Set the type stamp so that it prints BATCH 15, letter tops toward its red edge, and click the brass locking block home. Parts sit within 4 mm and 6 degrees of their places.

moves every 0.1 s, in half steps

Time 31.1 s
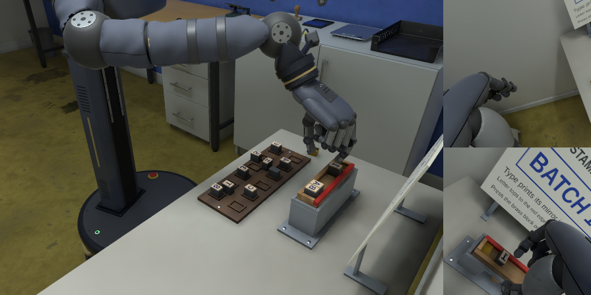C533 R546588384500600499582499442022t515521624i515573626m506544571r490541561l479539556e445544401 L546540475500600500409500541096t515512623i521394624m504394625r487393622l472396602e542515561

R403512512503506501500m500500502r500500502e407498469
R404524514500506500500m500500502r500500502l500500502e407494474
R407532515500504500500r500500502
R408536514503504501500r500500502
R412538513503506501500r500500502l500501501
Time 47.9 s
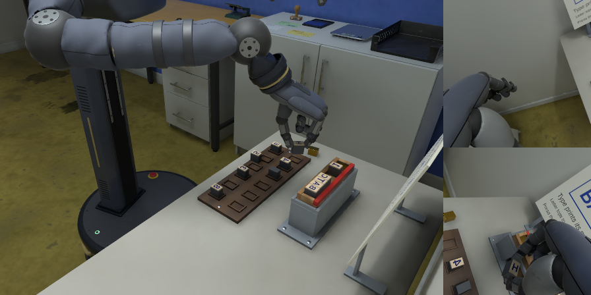C533 R539589393500600500600500494008t515531624i516563625m507545563r490542556l478541551e435541397 L546540475500600500409500541096t515512623i521394624m504394625r487393622l472396602e542515561

R520490470500538500500
R522492469498538501500
R523492471498538501500
R522494469500538500500
R520500470500538500500
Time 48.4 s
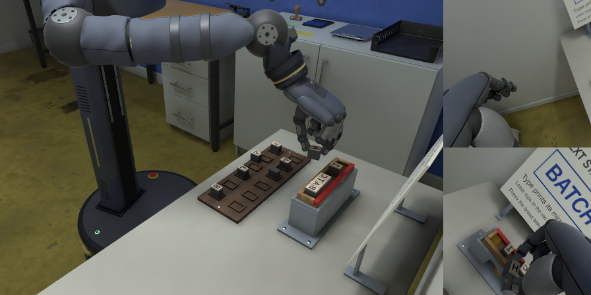C533 R545587385499600500591501460008t515531624i516563625m507545563r490542556l478542550e442541399 L546540475500600500409500541096t515512623i521394624m504394625r487393622l472396602e542515561

R520502470499538498500
R521504472497538499500
R519506473498534501500
R513504484500522500500
hold
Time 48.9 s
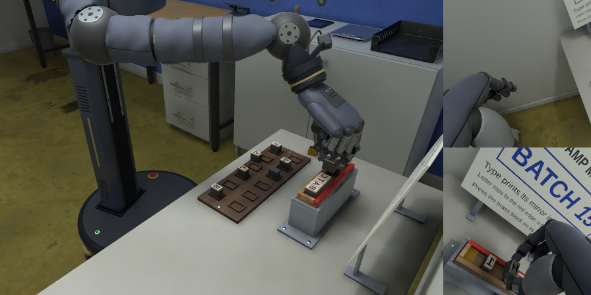C533 R550588378500600500575500434008t515531624i516563625m507545563r490542556l478542550e451542403 L546540475500600500409500541096t515512623i521394624m504394625r487393622l472396602e542515561

hold
hold
R498500501498500501500
R500504500
R501516502
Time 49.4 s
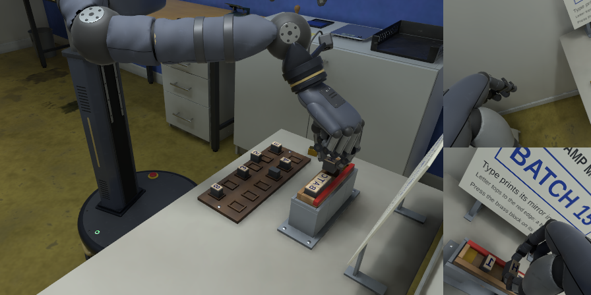C533 R549588378499600499574500433008t515531624i516563625m507545563r490542556l478542550e451542403 L546540475500600500409500541096t515512623i521394624m504394625r487393622l472396602e542515561

R499528503
R498528501
R499520498
R499516498
R498512501
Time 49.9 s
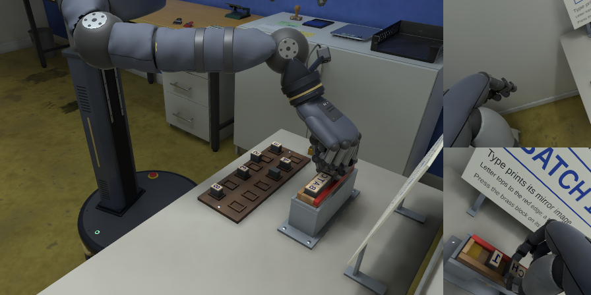C533 R549594378499600499574500433008t515531624i516563625m507545563r490542556l478542550e451544404 L546540475500600500409500541096t515512623i521394624m504394625r487393622l472396602e542515561

R498506501
hold
R500502500
hold
Rt501510497i501490497
Rt500503499i500497499
R499502498t500499500i500501500
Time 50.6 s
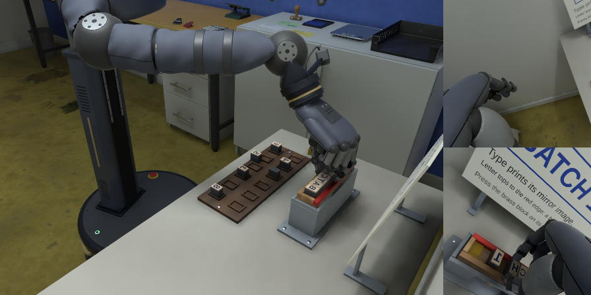C533 R549595378500600499574500433008t515531624i516563625m507545563r490542556l478542550e451545404 L546540475500600500409500541096t515512623i521394624m504394625r487393622l472396602e542515561

Rt500498500i500502500
Rt500497500i500504500
R499496498t500496500i500505500
R500488500t500494500i500508500m500499505r500500503l500499503
R499474503i500507501m500498507r500499504
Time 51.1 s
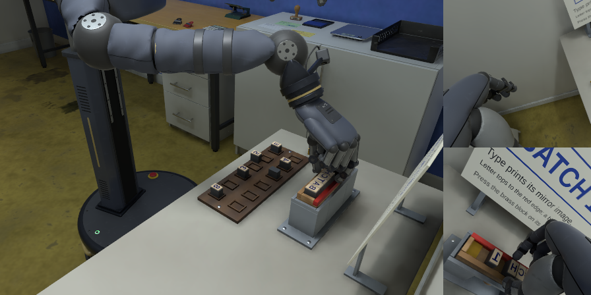C533 R549594378499600499574500433017t515525624i516569625m507544564r490542557l478541551e450544404 L546540475500600500409500541096t515512623i521394624m504394625r487393622l472396602e542515561

R495466509i500503500m500499507r500498507l501498506e493484488
R479468528t500498500i499500500m500500506r500500504l501499503e475488482
R462480548r500500503
R452500561m500500503r500500502l500500502
R450520566r500500502
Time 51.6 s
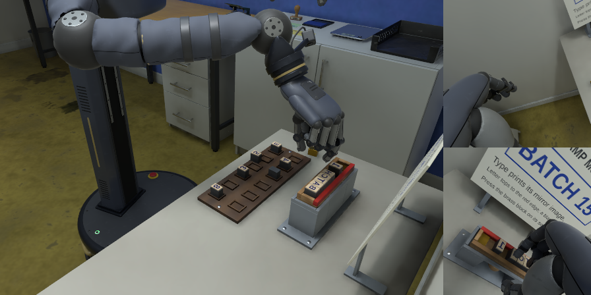C533 R542589387500600499574499433021t515522624i515572625m507543573r490541563l478540557e443543400 L546540475500600500409500541096t515512623i521394624m504394625r487393622l472396602e542515561

R453538563r500500502
R457550559l500500502
R462560550r500499501
R469562541r500499501l501500501
R480554524502498499500e484516504
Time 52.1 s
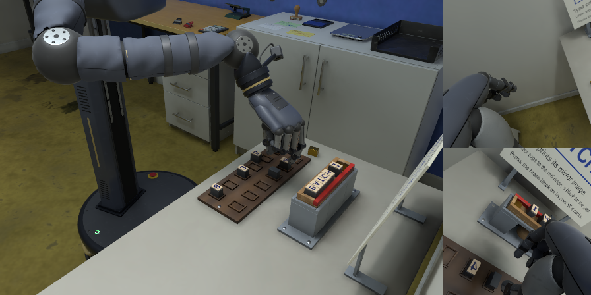C533 R531602401500600499574500433021t515522624i515572625m507543574r490540566l478539559e433550400 L546540475500600500409500541096t515512623i521394624m504394625r487393622l472396602e542515561

R491540510e493508503
R496522502
R501508502
hold
hold
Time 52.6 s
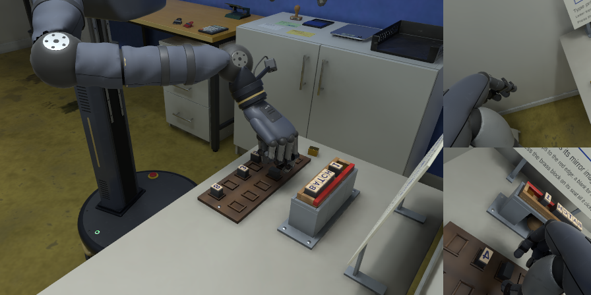C533 R530608403500600500575500434021t515522624i515572625m507543574r490540566l479539559e432551400 L546540475500600500409500541096t515512623i521394624m504394625r487393622l472396602e542515561

R500510500t500503500i500497500
R500520500t500504500i500496500
R500518500i500496500
R501510502t500503500i500496500
R501504502t500503500i500496500
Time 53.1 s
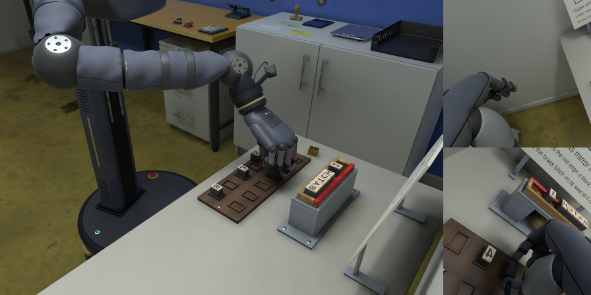C533 R530611403500600500575500434015t515526624i515568625m507543574r490540566l479539559e432553401 L546540475500600500409500541096t515512623i521394624m504394625r487393622l472396602e542515561

Ri500496500
Rt500503500i500496500
R500498500t500503500i501496500
R500488500i501496500
R500474500t500501500i500498500
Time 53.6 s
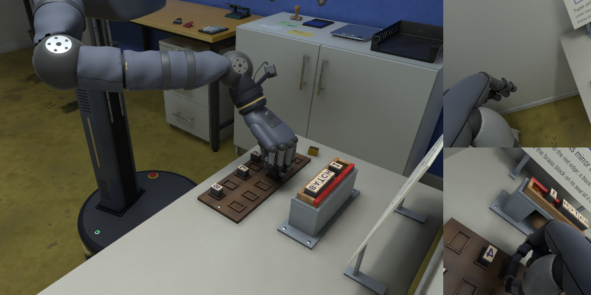C533 R530610403500600500575500434010t515528624i516563626m507543574r490540566l479539559e432553401 L546540475500600500409500541096t515512623i521394624m504394625r487393622l472396602e542515561

R503454497t500506499i500493498m500500498r500500498l500500499
R509438490t501512497i502488496m500500497r500500497l500500497
R524428475t501513496i502487495m500500497r500500497
R540428460501500502500t501515496i502487496m500500497r500500497l501500497
R553438445m500500497r500500497
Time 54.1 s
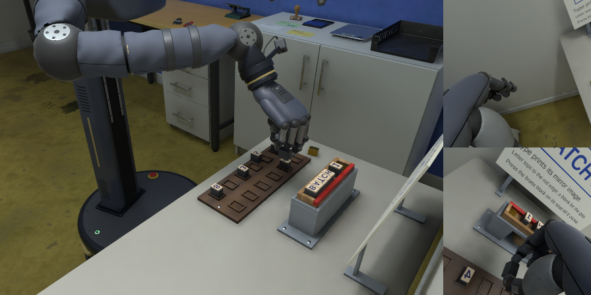C533 R535594397500600500575500434008t515529624i515561625m507543571r490540563l479540556e436547399 L546540475500600500409500541096t515512623i521394624m504394625r487393622l472396602e542515561

R562452440m500500497r500500497l501501498e554472506
R561472438i502486496m500500497r500500497l500500498e557476511
R556488442
R544500456m500500497r500501497l500500498
R531506470
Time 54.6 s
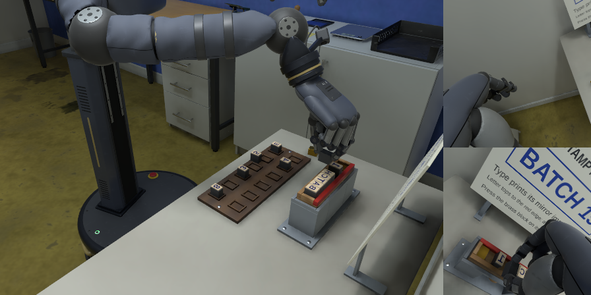C533 R550588383499600501575501434008t515530624i515562626m507543566r490540558l479540553e451542403 L546540475500600500409500541096t515512623i521394624m504394625r487393622l472396602e542515561

R515506483m500500497l500501498
hold
Rm500501498r499501499l500501499
hold
R500502500
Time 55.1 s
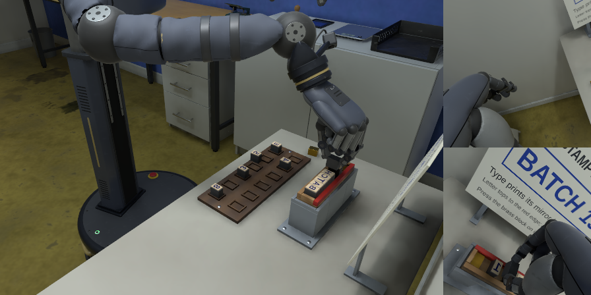C533 R552588380499600500575500434008t515530624i515562626m507544563r490541556l478541551e453542404 L546540475500600500409500541096t515512623i521394624m504394625r487393622l472396602e542515561

R501514502r500502499l500501500
R499526503
R498528501
R500522500
R500514500
